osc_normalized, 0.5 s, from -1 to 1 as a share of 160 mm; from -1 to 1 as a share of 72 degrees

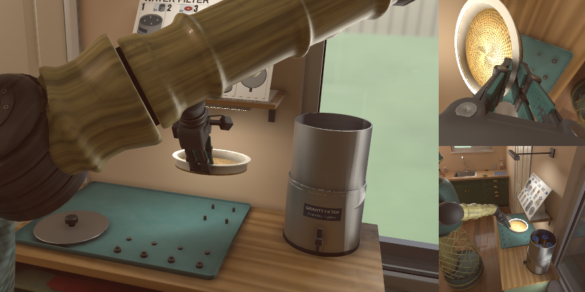R 668 -189 263, 50 6 -86, -86 -10 -51, 12. Base. Camera -293 -593 631, 89 33 -30, 36 -93 3

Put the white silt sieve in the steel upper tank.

[-0.194, -0.586, 0.446, 0.000, 0.000, 0.000, 1.00, 0.000, 0.000, 0.000]
